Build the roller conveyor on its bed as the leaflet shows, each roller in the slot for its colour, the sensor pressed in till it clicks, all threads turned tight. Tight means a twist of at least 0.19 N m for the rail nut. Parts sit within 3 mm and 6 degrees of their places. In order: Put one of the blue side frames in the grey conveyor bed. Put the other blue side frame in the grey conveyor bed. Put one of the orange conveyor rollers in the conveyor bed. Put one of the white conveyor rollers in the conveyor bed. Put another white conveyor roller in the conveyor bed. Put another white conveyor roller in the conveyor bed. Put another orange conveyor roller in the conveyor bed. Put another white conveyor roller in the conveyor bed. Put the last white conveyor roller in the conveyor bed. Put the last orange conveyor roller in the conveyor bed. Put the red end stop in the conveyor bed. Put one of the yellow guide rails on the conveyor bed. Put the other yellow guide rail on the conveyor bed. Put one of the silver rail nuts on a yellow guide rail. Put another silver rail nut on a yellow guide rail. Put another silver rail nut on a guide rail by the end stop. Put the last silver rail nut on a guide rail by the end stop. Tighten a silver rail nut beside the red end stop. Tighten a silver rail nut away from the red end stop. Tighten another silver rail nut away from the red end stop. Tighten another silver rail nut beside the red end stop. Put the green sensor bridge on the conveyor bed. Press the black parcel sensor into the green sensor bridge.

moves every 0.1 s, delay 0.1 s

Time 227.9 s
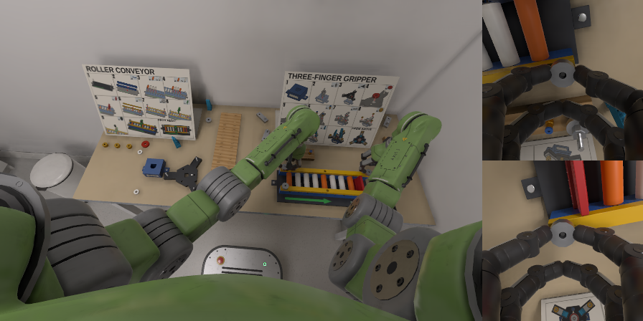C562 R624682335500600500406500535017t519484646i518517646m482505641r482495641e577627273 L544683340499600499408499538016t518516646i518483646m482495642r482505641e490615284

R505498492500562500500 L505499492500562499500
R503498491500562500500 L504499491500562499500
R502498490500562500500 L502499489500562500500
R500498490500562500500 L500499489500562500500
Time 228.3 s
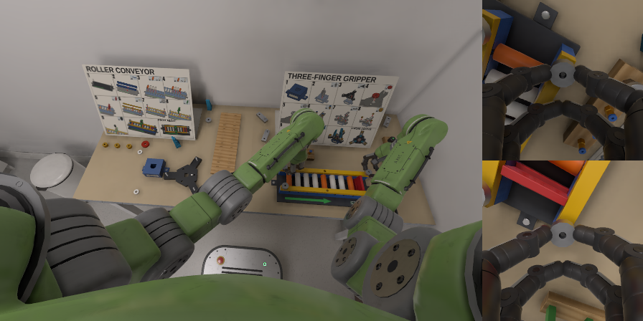C562 R626682333500600500469500595017t519484646i518517646m482505641r482495641e578629273 L546683338500600500472500596016t518516646i518483646m482495642r482505641e491617283

R497498490500561500500 L497499489500561500500
R495498490500562500500 L495499490500562500500
R494498491500562500500 L493499491500562500500
R492498493500561500500 L492499492500562500500
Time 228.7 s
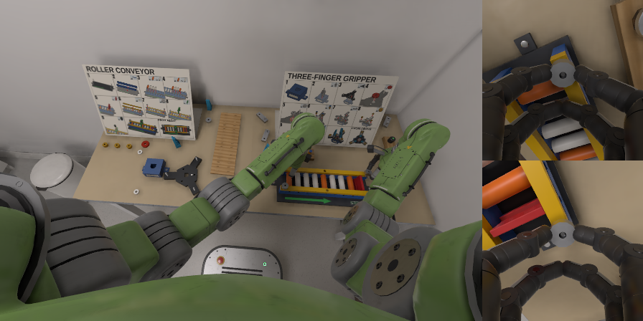C562 R625682329500600500554500584017t519484646i518517646m482505641r482495641e577632270 L545683334500600500557500582016t518516646i518483646m482495642r482505641e489621281

R491498494500561500500 L490499494500562500500
R492498496500553500500 L491499496500552500500
R495498498500530500500 L494499498500529500500
hold
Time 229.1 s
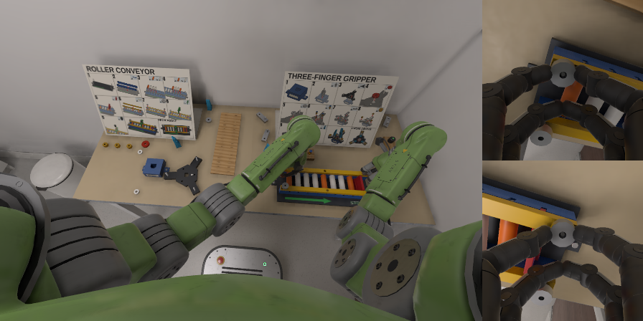C562 R623682327500600500598500521017t519484646i518517646m482505641r482495641e575635268 L543683332500600500599500517016t518516646i518484646m482495642r482505641e487625278

R499498499500501500500 L499499499500501500500
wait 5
R499497500
hold
hold
Rt500517493i500476490m500485492r500516492 Lt500483493i500524489m500515492r500485492
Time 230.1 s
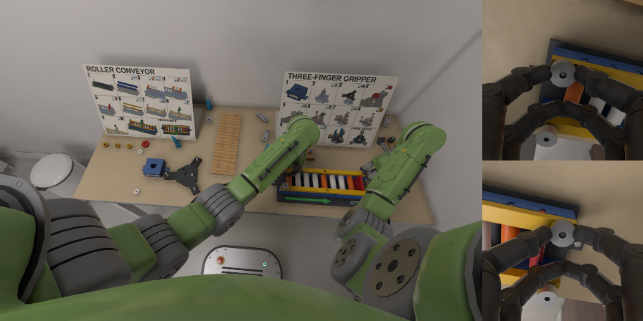C562 R623682327500600499598500518017t519484646i518517646m482505641r482495641e575635268 L543683332500600500599500514016t518516646i518484646m482495642r482505642e487625278

Rt500503499i500496499m500497499r500503499 Lt500497499i500505499m500503499r500497499
Rt500499500i500501500m500501500r500499500 Lt500501500i500499500m500499500r500501500
R499498499t500499500i500501500m500501500 Lt500501500i500499500m500499500r500501500
Rt500499499i500501499m500501499r500499499 Lt500502500i500499500m500499500r500501500
Rt500498499i500502499m500502499r500498499 Lt500502500i500499500m500498500r500502500
